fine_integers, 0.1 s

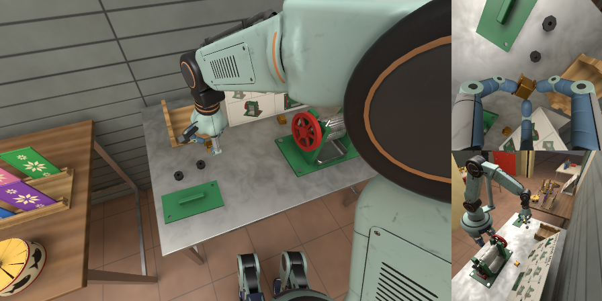R 418 236 127, 3 2 -100, 94 33 3, 34, tips 0 -25 132, 22 12 132, -22 12 132. Base. Camera 64 207 593, 57 -3 -82, -5 -100 0
41751,23603,12702,18059,25564,479,3399,0,-2530,13230,2155,1233,13213,-2161,1228,13202,0,0,0

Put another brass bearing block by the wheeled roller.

40770,18806,14904,14803,27526,408,1922,0,-1631,12728,1001,540,12508,-969,527,12502,6,4,3
